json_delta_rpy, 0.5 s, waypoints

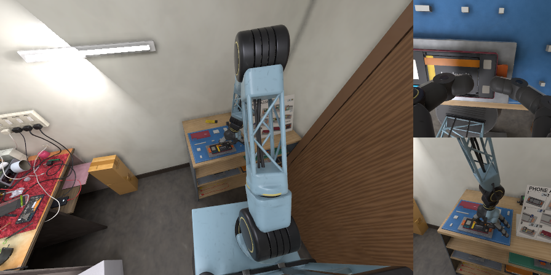R 625 -54 46, 10 7 -99, 13 -99 -6, 20, tips 0 -23 158, 30 124 157, 0 21 161, -30 124 157. Camera 17 193 852, 65 -9 -75, -13 -99 0

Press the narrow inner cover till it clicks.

{"arm": {"position": {"x": -1.7, "y": 12.9, "z": -11.0}, "rotation": {"roll": -0.9, "pitch": 5.8, "yaw": 0.9}, "grip": 0.14, "thumb": {"thumb_x": 0.0, "thumb_y": -0.3, "thumb_z": 0.0}, "index": {"index_x": 0.0, "index_y": -0.7, "index_z": 0.8}, "middle": {"middle_x": 0.0, "middle_y": -0.5, "middle_z": -0.1}, "ring": {"ring_x": 0.0, "ring_y": 1.0, "ring_z": -0.8}}}
